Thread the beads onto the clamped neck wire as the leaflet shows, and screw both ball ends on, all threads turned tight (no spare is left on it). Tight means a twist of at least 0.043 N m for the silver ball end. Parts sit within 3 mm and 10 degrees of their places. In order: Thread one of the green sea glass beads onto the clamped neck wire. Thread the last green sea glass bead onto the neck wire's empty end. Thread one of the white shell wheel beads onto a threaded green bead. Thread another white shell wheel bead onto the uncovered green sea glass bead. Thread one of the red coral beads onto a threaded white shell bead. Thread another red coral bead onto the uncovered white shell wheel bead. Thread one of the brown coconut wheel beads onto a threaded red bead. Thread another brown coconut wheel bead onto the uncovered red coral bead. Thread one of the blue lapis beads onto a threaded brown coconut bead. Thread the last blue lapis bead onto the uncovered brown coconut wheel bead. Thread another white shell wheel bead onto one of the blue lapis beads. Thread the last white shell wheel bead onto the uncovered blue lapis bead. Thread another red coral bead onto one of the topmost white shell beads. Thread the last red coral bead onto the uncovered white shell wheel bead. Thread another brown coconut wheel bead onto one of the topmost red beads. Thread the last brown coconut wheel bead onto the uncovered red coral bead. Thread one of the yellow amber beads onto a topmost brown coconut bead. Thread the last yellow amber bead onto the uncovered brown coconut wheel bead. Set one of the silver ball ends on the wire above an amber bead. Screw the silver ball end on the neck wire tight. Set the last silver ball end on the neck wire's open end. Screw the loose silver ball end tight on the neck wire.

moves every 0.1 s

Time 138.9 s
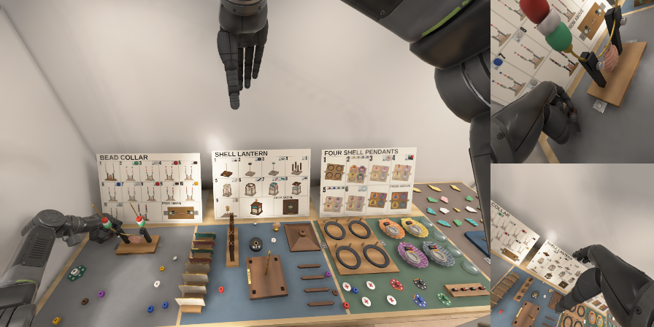C537 R494524337500600500494500600096t515488623i521606624m504606625r487607622l472604602e568507298 L366666348500600500451500413004t518467606i518441608m507455564r490458557l479459552e391608263 E497536

L501497499
hold
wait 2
L502492499
L503484500500499500500
L505472500500497500500
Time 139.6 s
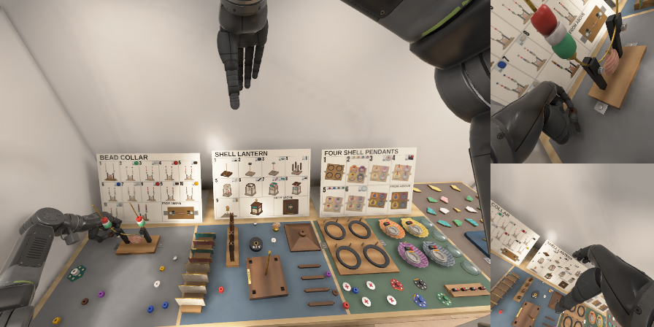C537 R494524337500600500494500600096t515488623i521606624m504606625r487607622l472604602e568507298 L367663348500600500451500413004t518467606i518441608m507455564r490458557l479459552e390608262 E497536

L506463501500496500500
L504453501500495500500
L501447502500495500500
L499444501500496500500
L497445500500497499500
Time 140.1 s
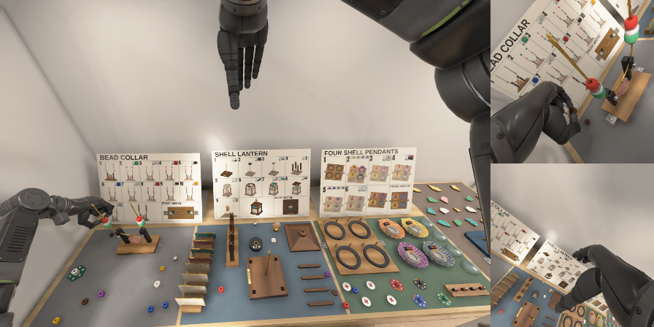C537 R494524337500600500494500600096t515488623i521606624m504606625r487607622l472604602e568507298 L368640349499600500458500409004t518467606i518441608m507455564r490458557l479459552e386604259 E497536

L498445498500497499500
L501446495
L508447491500499500500
L515450488500499500500
L522460485
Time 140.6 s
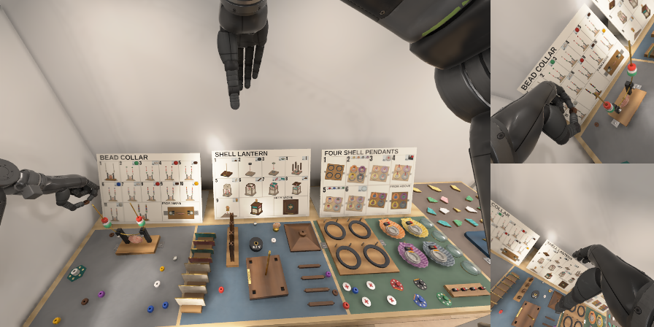C537 R494524337500600500494500600096t515488623i521606624m504606625r487607622l472604602e568507298 L370613346500600500462500408004t518467606i518441608m507455564r490458557l479459552e380597259 E497536

L527471483500499500500
L526484484
L523491487
L517496491
L511499495
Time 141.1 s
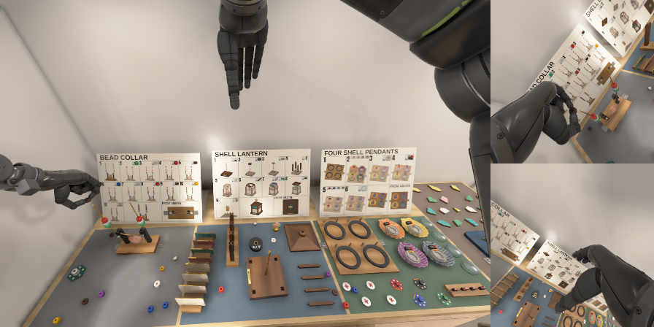C537 R494524337500600500494500600096t515488623i521606624m504606625r487607622l472604602e568507298 L381605339500600500463500407004t518467606i518441608m507455564r490458557l479459552e380599255 E497536

L506500498
hold
L501499499
hold
hold
L501501499
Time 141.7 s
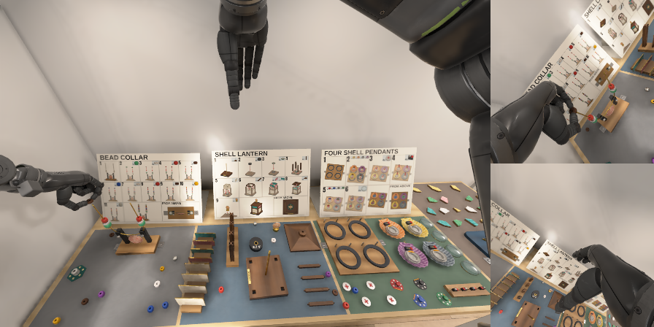C537 R494524337500600500494500600096t515488623i521606624m504606625r487607622l472604602e568507298 L382605339500600500462500407004t518467606i518441608m507455564r490458557l479459552e380599254 E497536

L502504499
L502506499
L501508499
L501513499
L501515499
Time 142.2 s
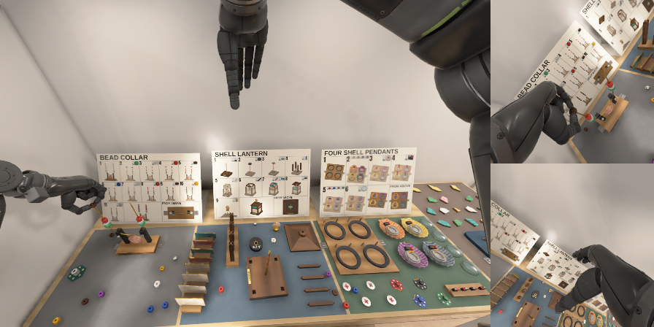C537 R494524337500600500494500600096t515488623i521606624m504606625r487607622l472604602e568507298 L382610339500600500462500407004t518467606i518441608m507455564r490458557l479459552e380601253 E497536

L501510499
L501503499
hold
hold
L501503499t499498499i501504498
L501506499t500499500i500501500
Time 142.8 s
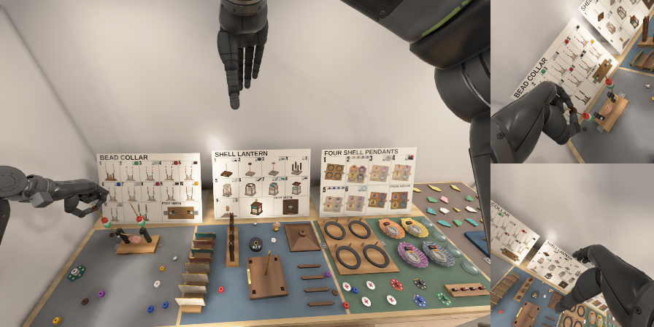C537 R494524337500600500494500600096t515488623i521606624m504606625r487607622l472604602e568507298 L382614339500600500462500407004t518467606i518441608m507455564r490458557l479459552e381603252 E497536

L501507499t500501500i500499500
L501504499t500502500
Lt500502500i500498500
L501497499t500506501i499493500m500501504r500500502l500501502
L501490499t499504500m500501507r500500504l500501503
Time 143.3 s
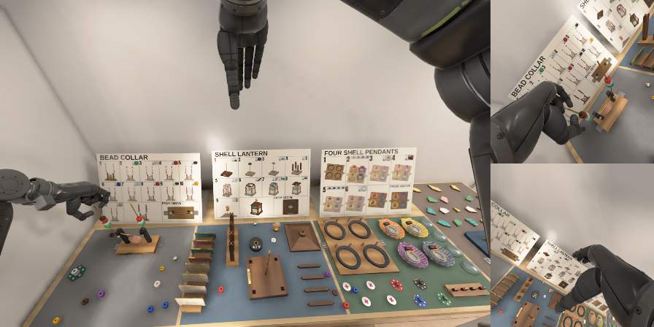C537 R494524337500600500494500600096t515488623i521606624m504606625r487607622l472604602e568507298 L382615339500600500462500407010t518472607i518436608m507456566r490458558l478459553e382604251 E497536

L501485499m500501507r500500504
L501483499m500500506r500502506
L500486500r500502504l500500502
L496490504500501500500r500502503
L491496509500503501500r500500502
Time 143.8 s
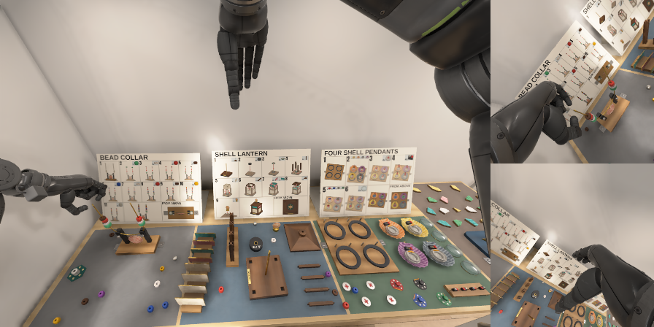C537 R494524337500600500494500600096t515488623i521606624m504606625r487607622l472604602e568507298 L381609340500600500462500408013t517473606i517433608m507456573r490460565l478460557e380601254 E497536

L482503516501507502500l500500502
L476510521502509504500m500500501r500500501
L473521522503510505500
L474532519504509506500l501500501
L481542511505507507500
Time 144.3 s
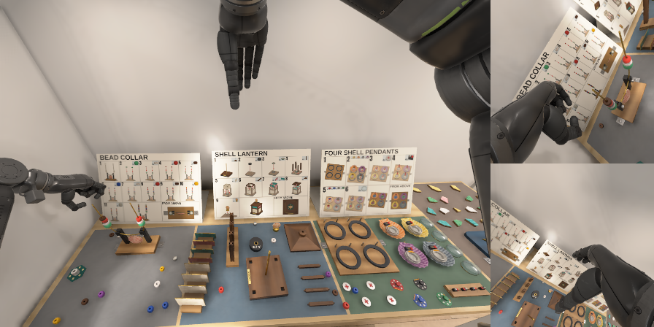C537 R494524337500600500494500600096t515488623i521606624m504606625r487607622l472604602e568507298 L369618349494600503449500414013t517473606i517433608m507457574r490460566l478460558e381597261 E497536

L489548504505505507500
L495552497505504507500l500501501
L498552494504504506500
L498551494504504506500
L497547496503505505500
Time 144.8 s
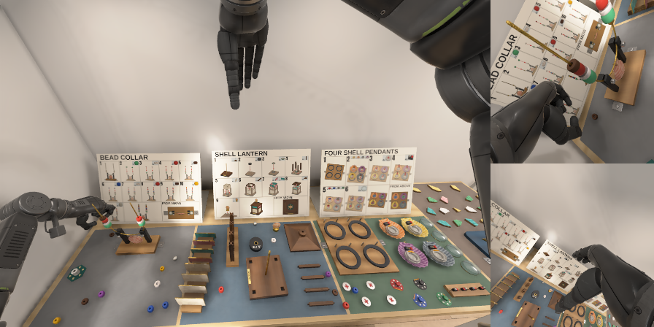C537 R494524337500600500494500600096t515488623i521606624m504606625r487607622l472604602e568507298 L365646350483598512441500419013t517473606i517433608m507457574r490460566l479461560e385606256 E497536

L497541498503505503500
L497533500502504502500
L498524501501503501500
L499516501
L500510502
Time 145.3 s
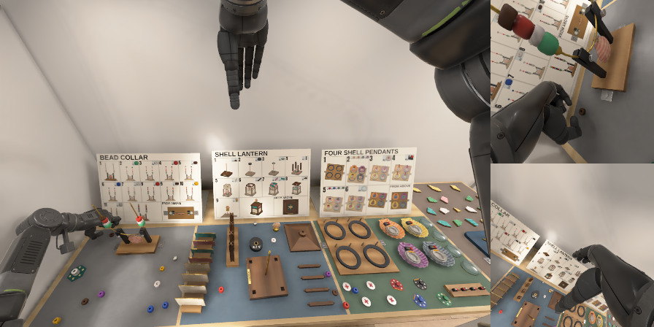C537 R494524337500600500494500600096t515488623i521606624m504606625r487607622l472604602e568507298 L363661350482597515437500423013t517473606i517433608m507457574r490460566l479461560e389609257 E497536

L501506503
hold
L500500500
hold
L501498499
L502499499
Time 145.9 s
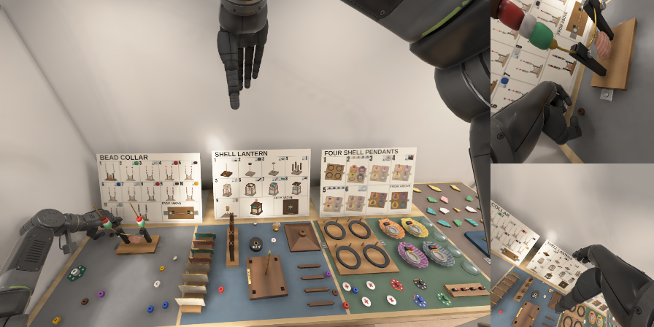C537 R494524337500600500494500600096t515488623i521606624m504606625r487607622l472604602e568507298 L363663351482597515437500423013t517473606i517433608m507457574r490460566l479461560e389609259 E497536

L501504499
L501509499
L501512499
L502513499
L501509499
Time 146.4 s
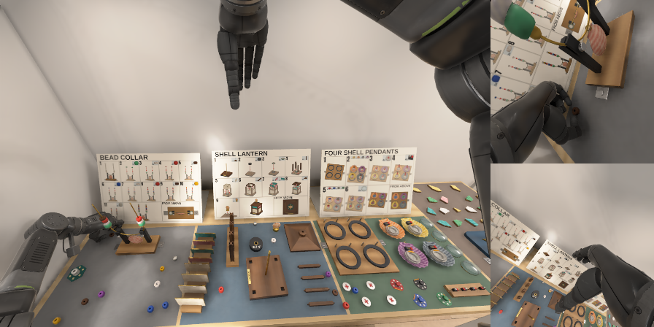C537 R494524337500600500494500600096t515488623i521606624m504606625r487607622l472604602e568507298 L363668351482597515437500423013t517473606i517433608m507457574r490460566l479461560e391609260 E497536

L501504499
L501501499
hold
L501500499
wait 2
Lt501495500i501505500
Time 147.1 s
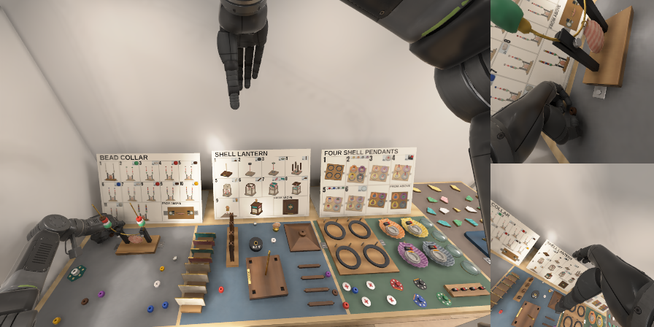C537 R494524337500600500494500600096t515488623i521606624m504606625r487607622l472604602e568507298 L363669351482597515437500423013t517473606i517434608m507457574r490460566l479461560e391609261 E497536

hold
hold
Lt500498500i500505500
hold
Lt500498500i500504501
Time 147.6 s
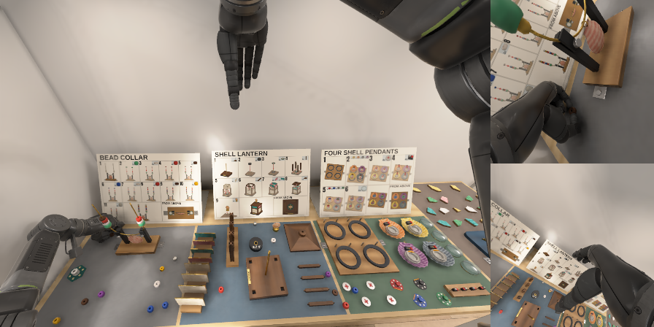C537 R494524337500600500494500600096t515488623i521606624m504606625r487607622l472604602e568507298 L363669351482597515437500423005t518468607i518440608m507457574r490460566l479461560e391609261 E497536

Lt500501499i500501500
Lt500498498i500502498m500500497r500500497l501500498
hold
L500497499t501496499i501504499m500500497r500500497l501500497
L501494499m500500497r500500497l501500497
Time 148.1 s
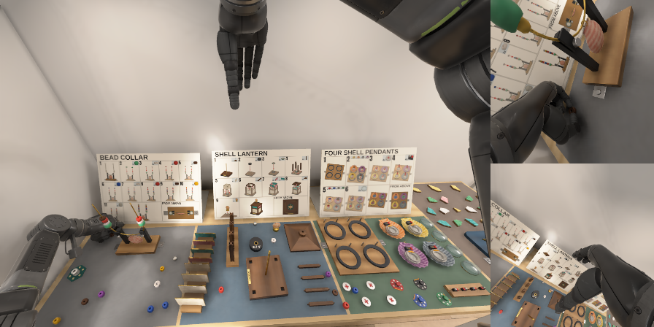C537 R494524337500600500494500600096t515488623i521606624m504606625r487607622l472604602e568507298 L363669351482597515437500423004t518467606i518441607m507456571r490460563l479461557e391609261 E497536

L501492499m500500497r500500497
L501489497t500496499m500500497r500500497l500500498
L501485494t500496498i500504498m500500497r500500497l500500498
L501476489
L500466483m500500497r500499498l500499498
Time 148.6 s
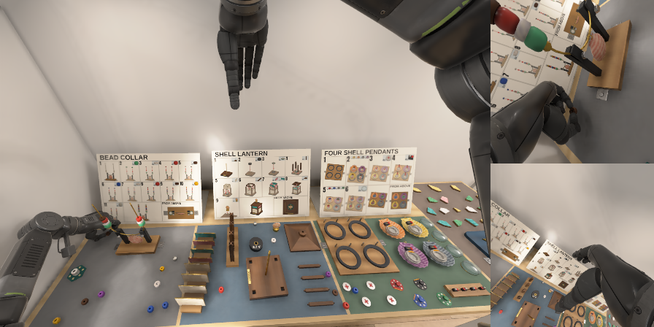C537 R494524337500600500494500600096t515488623i521606624m504606625r487607622l472604602e568507298 L363661348481597515437500423003t518467607i518441608m507456567r490460559l479461554e389610256 E497536

L500457477
L501453475500500500500
L501449474m500499499r499499499l500499499e484492472
L501448474500499500500e486490476
L501447475
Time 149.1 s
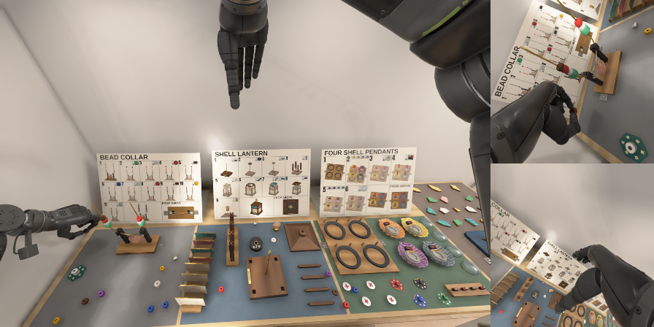C537 R494524337500600500494500600096t515488623i521606624m504606625r487607622l472604602e568507298 L363637335481597516437500422004t518467606i518441608m507456564r490459558l478459552e381607242 E497536

L502447477500498500500
L503447479499497499500
L504445481499497499500
L507445485500497500500
L510445490500496500500
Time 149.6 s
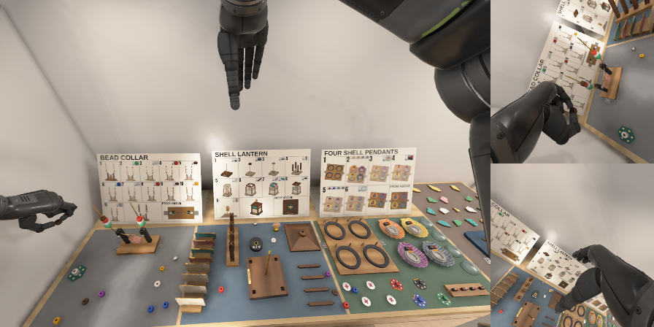C537 R494524337500600500494500600096t515488623i521606624m504606625r487607622l472604602e568507299 L365610326480597515441500419004t518467606i518441608m507455564r490459558l478459552e374598235 E497536

L515447498500495500500
L521450508500493500500
L528462519499492500500
L534475529499492500500e499484533
L538491535500492499500e508498538
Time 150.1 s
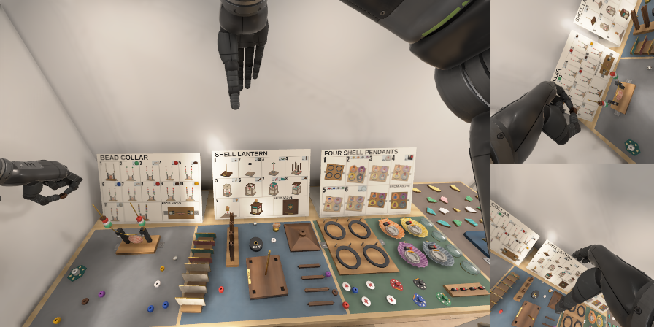C537 R494524337500600500494500600096t515488623i521606624m504606625r487607622l472604602e568507299 L378591334478597511452499412004t518467606i518441608m507455564r490459558l478459552e370587244 E497536

L541503537501493499500
L543513533501494500500
L545521525501495500500
L545524514501496500500
L541522501501497500500
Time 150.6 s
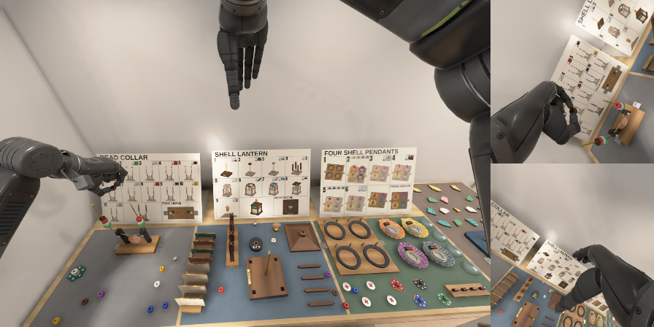C537 R494524337500600500494500600096t515488623i521606624m504606625r487607622l472604602e568507298 L399600347478597509461500408004t518467606i518441608m507455564r490459558l478459552e378593259 E497536

L534517490500498500500
L527513483500499500500
L518507484
L511503488
L506500493
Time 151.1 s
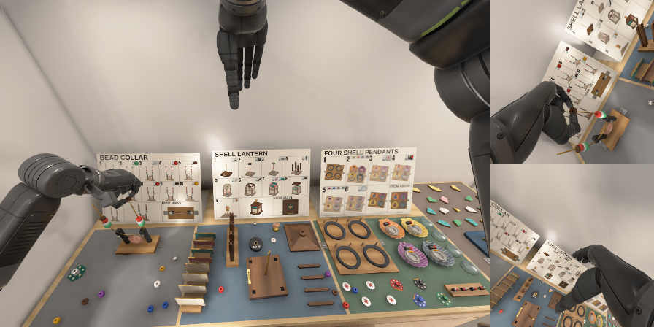C537 R494524337500600500494500600096t515488623i521606624m504606625r487607622l472604602e568507298 L409605341477597509463500407004t518467606i518441608m507455564r490459558l478459552e380598257 E497536

L503499496
hold
hold
hold
L501501500
L501503500
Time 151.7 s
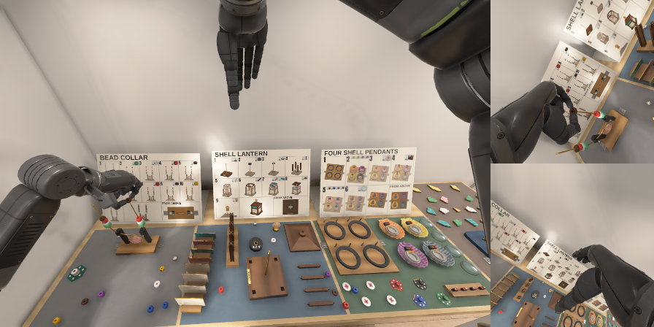C537 R494524337500600500494500600096t515488623i521606624m504606625r487607622l472604602e568507298 L410606341478597509463500407004t518467606i518441608m507455564r490459558l478459552e380598256 E497536

L501506500
L501507499
L501509499
L501510499
L501507499
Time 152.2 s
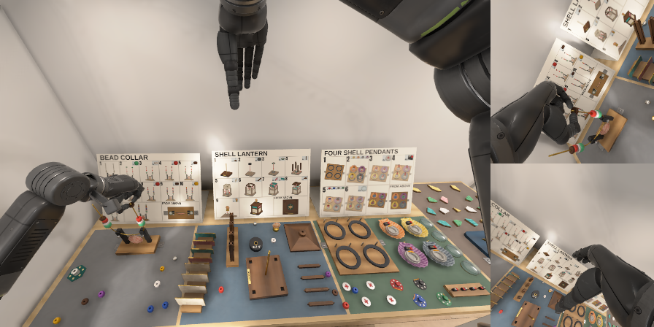C537 R494524337500600500494500600096t515488623i521606624m504606625r487607622l472604602e568507298 L410610341478597509463500407003t518467606i518441608m507455564r490459558l478459552e380600254 E497536

hold
hold
hold
L502502500t500498499i500502499
L502506500t500500499i500501500
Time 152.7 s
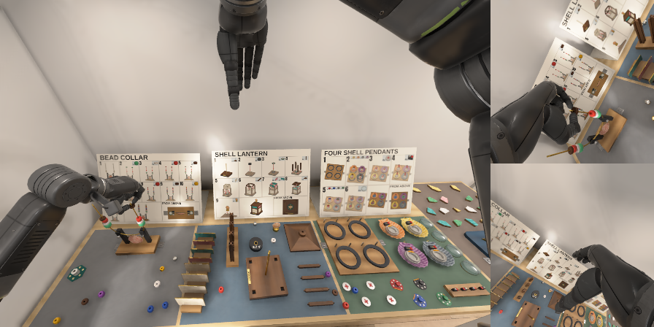C537 R494524337500600500494500600096t515488623i521606624m504606625r487607622l472604602e568507298 L410611341477597509463500407003t518467606i518441608m507455564r490459558l478459552e380600254 E497536

L502507499t500501500i500499500
L501504499t500502500i500498500
Lt500503501i499497500
L501497499t500506501i499493500m500501504r500500502l500501502
L501490499t500504500m500500506l501503503
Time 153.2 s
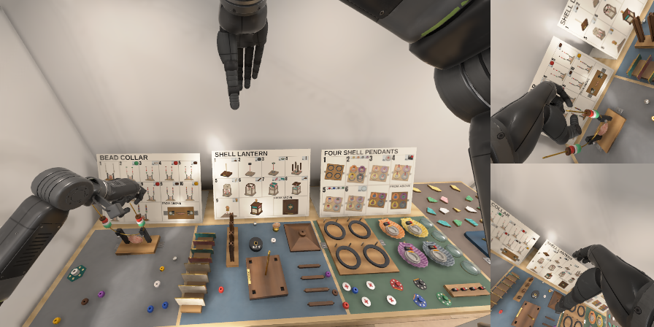C537 R494524337500600500494500600096t515488623i521606624m504606625r487607622l472604602e568507298 L410613341478597509463500407009t518471607i518438608m507456565r490459558l478459552e380601253 E497536

L501481499m500500506r500501506l500501505
L501468499i500498500m500500506
L501459499499500499500r500500504l500500502
L500459497498500495500r500500502l501500502
L500465495496500490500r500500502
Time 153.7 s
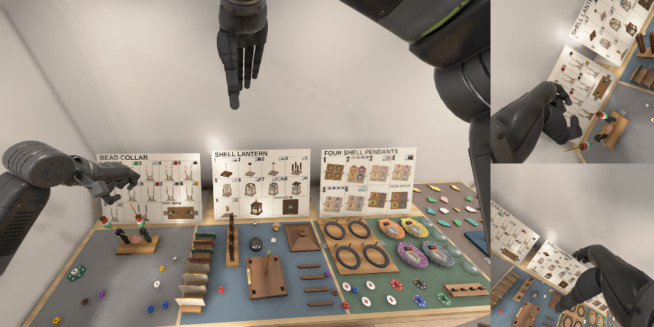C537 R494524337500600500494500600096t515488623i521606624m504606625r487607622l472604602e568507298 L410596340482598507463500407013t518473606i517433608m507456574r490460564l479461558e379595260 E497536

L499472493495500487500r500500502l501500502e501494510
L499477493495500487500
L499485494496500490500l500500501
L500490496497500494500m499500501
L501496497498500497500
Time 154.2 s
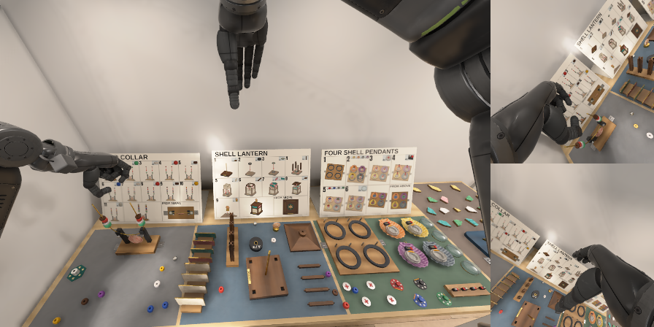C537 R494524337500600500494500600096t515488623i521606624m504606625r487607622l472604602e568507298 L410588337499600500463500407013t518473606i517433608m506456574r490460566l479461560e379592263 E497536

L502498499
hold
hold
B500499500
B498491500
B496477500
